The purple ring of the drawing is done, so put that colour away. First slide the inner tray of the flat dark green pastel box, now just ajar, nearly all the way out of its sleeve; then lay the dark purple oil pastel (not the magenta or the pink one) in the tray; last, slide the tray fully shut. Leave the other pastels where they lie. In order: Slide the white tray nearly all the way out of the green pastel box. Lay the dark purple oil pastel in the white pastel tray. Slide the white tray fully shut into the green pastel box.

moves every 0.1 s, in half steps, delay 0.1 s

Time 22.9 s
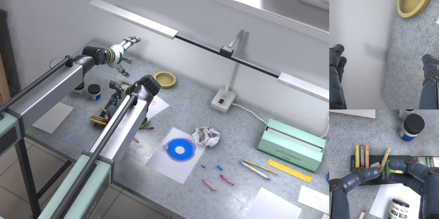C546 R474773509447578532532484593012t500485629i512514630m488514630e498724467 L490761570552551569483585450126t500575646i512426647m488426647e445727507

R483526435477500511500 L516540498
R487526455485500506500 L510534497
R493518475490500503500 L504524498
R496510486
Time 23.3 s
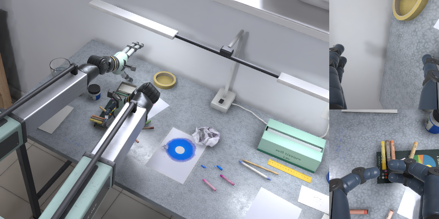C546 R471777499442579522533498595012t500485629i512514630m488514630e497727462 L493768570552548571484587453126t500575646i512426647m488426647e448735506

hold
L500498500
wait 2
R500506500 L500498500500498500500
R498512500
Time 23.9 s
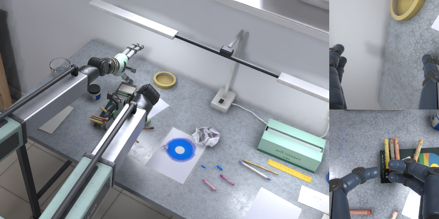C546 R471778497442579520532500595012t500485629i512514630m488514630e497728462 L493769570552548570484587453126t500575646i512426647m488426647e449736506

R498520500500498502500 L498498500
R498522500
R500522500
R500518500 L498498496498498500500
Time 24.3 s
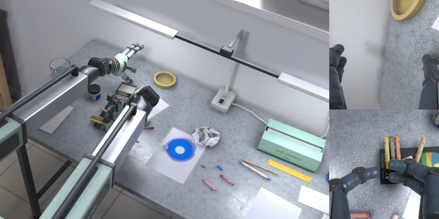C546 R471782498441578520532500595012t500485629i512514630m488514630e497732462 L493769570551548571484587452126t500575646i512426647m488426647e449736505

R500512500 L497498492494498503500
L497500488490500503500
L494500483486500504500
R500502498m500501501 L494504479483500506500
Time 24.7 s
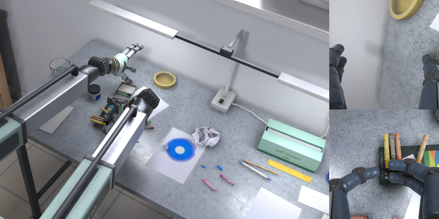C546 R471783498441578520532500595012t500485629i512514630m488514630e498733462 L492769569550550570484585450126t500575646i512426647m488426647e449735505

L491504473479500506500
L490506467475500509500t500500499
Rm500501502 L488508461471500509500
L485508457469500511500
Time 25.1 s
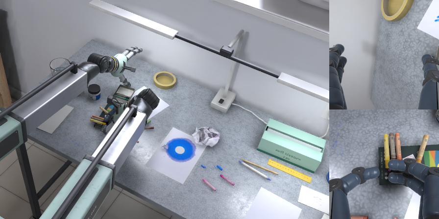C546 R471783498441578520532500595012t500484629i512514630m488514630e498733462 L491770566549559564481579442126t500575646i512426647m488426647e449732505

Rm500502502 L485510457467500512500
Rm500502502 L485512457467500512500
L487512459469500509500
L488510463471500509500t500501500
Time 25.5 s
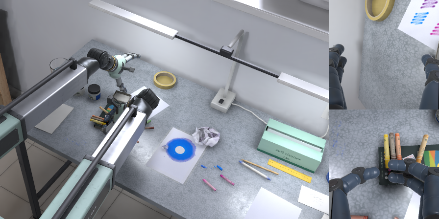C546 R471783498441578520532500595012t500484629i512514630m488514630e497733462 L489772559545572553477566429126t500574645i512426647m488426647e449727505

L490508467475500507500
Rm500502502 L491508471479500506500
Rm500502503 L491506477485500506500
L494506483487500506500
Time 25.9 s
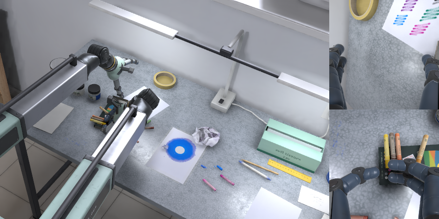C546 R471783498441578520532500595012t500484629i512514630m488514630e497733462 L487774553541581542474554420126t500575645i512426647m488426647e449724506

Rm500503503 L496504486
L497502488492500503500
L497502490492500503500
L497500492
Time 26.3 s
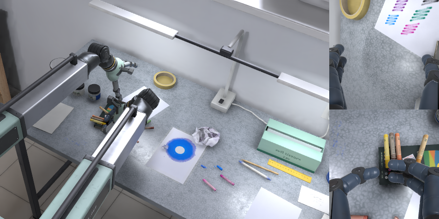C546 R471783498441578520532500595012t500484629i512514630m488514630e498733462 L486775550539584536473549417126t500575645i512426647m488426647e449723506

L497500494
L497500494496500500500
hold
Rm500504503 L500500496496500500500
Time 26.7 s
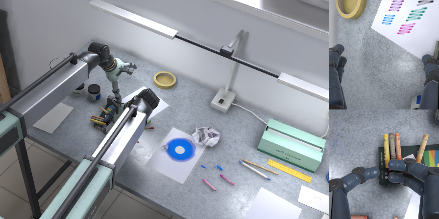C546 R471783498441578520532500595012t500484629i512514630m488514630e498733462 L485776549538586534472546416126t500575645i512426647m488426647e449723506

L500500496
L500500496
L500500496498500500500
hold
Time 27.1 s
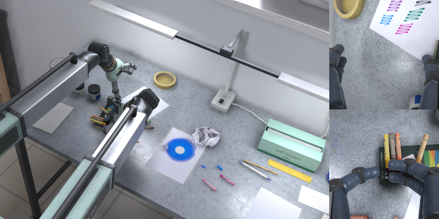C546 R471783498441578520532500595012t500484629i512514630m488514630e498733462 L485776548538586533472545415126t500575645i512426647m488426647e449723506

Lt500501500
Rm500504503
hold
Lt500502499
R498496500t500488501i500512500m500518502 L500492500
R498484500t500483500i500517500m500524501 L500482502
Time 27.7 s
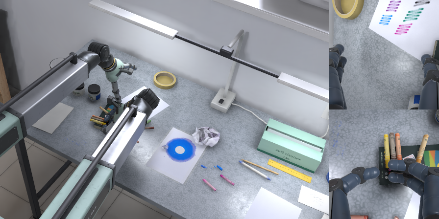C546 R471783498441578520532500595013t500484629i512514630m488514630e497733462 L485776548538586533472544415126t500574646i512426647m488426647e449723506

R502466500t500486500m500527501 L498466504t500503499
R506442497m500516499 L497448506
R519424494m500500499 L487434509t500499500
R537414488m500492499 L473424513
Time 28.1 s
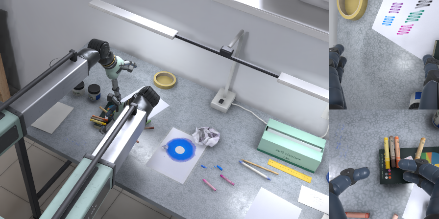C546 R471779498441578520532500595049t500469630i512530630m488539631e498730462 L485772549538586533472544415126t500577645i512426647m488426647e449719507

R558412482 L456416517
R578412473 L439416517
R584416473m500498500 L433420517
R580426473 L435432515
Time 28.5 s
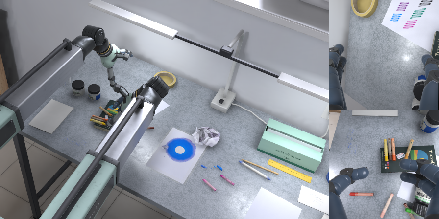C546 R479766495441578520532500595047t500468630i512531630m488532631e504718460 L480760551538586533472544415126t500575645i512426647m488426647e444709509

R564440479 L447444512
R548456483 L461458508
R531472489 L476472505
L486484504
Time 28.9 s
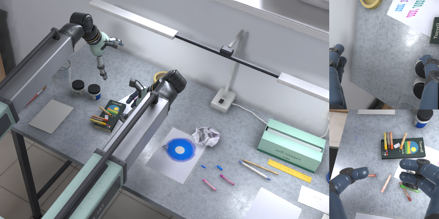C546 R491755491441578520532500595046t500468630i512531630m488531631e515709457 L470750553538586533472544415126t500575645i512426647m488426647e436700511

R506492497
L498496500
hold
hold
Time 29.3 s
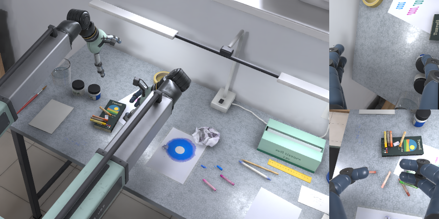C546 R492754491441578520532500595046t500468630i512531630m488531631e516708457 L469749554538586533472544415126t500575645i512426647m488426647e435699511

hold
hold
hold
hold
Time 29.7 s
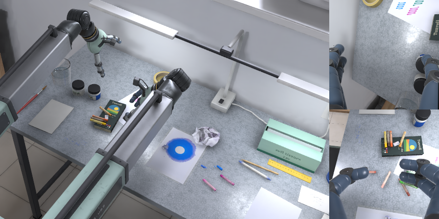C546 R492754491441578520532500595046t500468630i512531630m488531631e516708457 L469749554538586533472544415126t500575645i512426647m488426647e435699511

hold
hold
hold
hold
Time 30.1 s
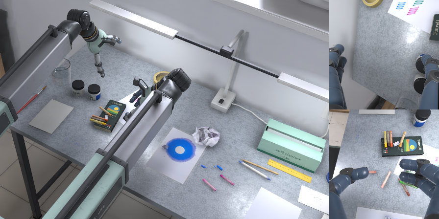C546 R492754491441578520532500595046t500468630i512531630m488531631e516708457 L469749554538586533472544415126t500575645i512426647m488426647e435699511

done
